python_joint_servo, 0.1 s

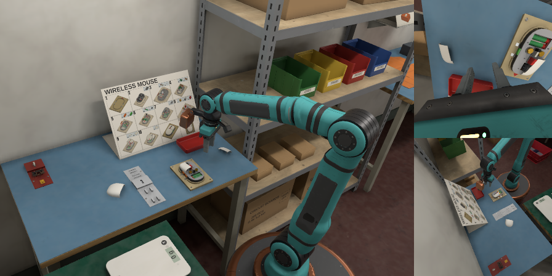R joints 12 -11 119 -1 71 -14, 521 -103 876, 0 -1 -100, -4 100 -1, 42. Camera -23 1037 1829, 36 -73 -58, -87 -49 8
arm.servo_j([0.214, -0.186, 2.080, -0.014, 1.241, -0.250])
arm.gripper.move(0.042)

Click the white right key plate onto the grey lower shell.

arm.servo_j([0.368, -0.195, 2.097, -0.035, 1.233, -0.065])
arm.gripper.move(0.046)
